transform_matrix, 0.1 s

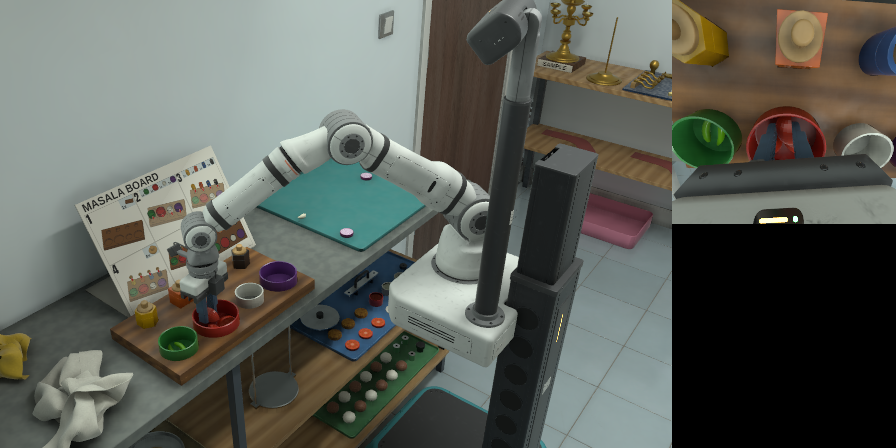R 430 537 48, 0 0 -100, 14 -99 -1, 21. Base. Camera -558 1335 1043, 52 -68 -52, -79 -61 1
matrix: 0.990 0.143 -0.003 0.430 0.143 -0.990 0.005 0.537 -0.002 -0.005 -1.000 0.048; gripper: 0.021
base: 0.000 0.000 0.000

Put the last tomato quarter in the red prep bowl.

matrix: 0.990 0.143 -0.002 0.430 0.143 -0.990 0.005 0.537 -0.002 -0.005 -1.000 0.043
